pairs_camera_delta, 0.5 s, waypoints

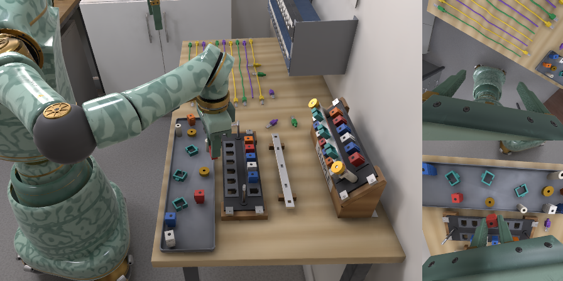R 6 17 792, 2 75 66, -28 -63 72, 22. L -167 -368 1018, 4 74 67, 27 63 -72, 110. Camera 625, -4 -74 -67

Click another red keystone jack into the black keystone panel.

R: position x=+50 y=+30 z=-36 rotation rx=+1.7 ry=+45.9 rz=+39.8 grip=-21 | L: position x=+0 y=+0 z=+0 rotation rx=+0.0 ry=+0.0 rz=-0.1
